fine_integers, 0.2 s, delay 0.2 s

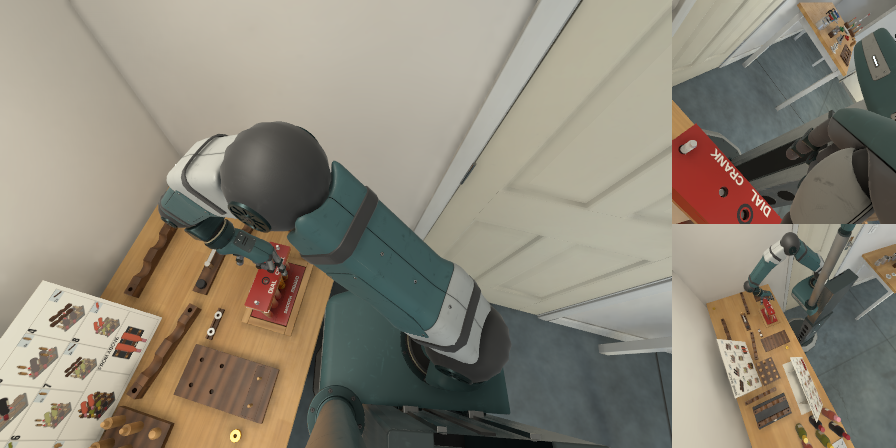R 217 368 244, -17 3 -99, -17 -99 0, 67, tips 16 -9 124, 15 102 125, 6 44 74. Base. Head 4 64. Camera 2 177 929, 44 3 -90, 6 -100 0
21694,36762,24419,-31066,2631,2667,6682,1563,-891,12385,1519,10195,12482,598,4386,7446,0,0,0,648,11099

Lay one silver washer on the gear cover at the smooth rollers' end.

23538,37683,25742,-30002,1052,3682,3486,1585,1417,10952,1534,8078,11253,594,4385,7428,-4,0,4,639,11096
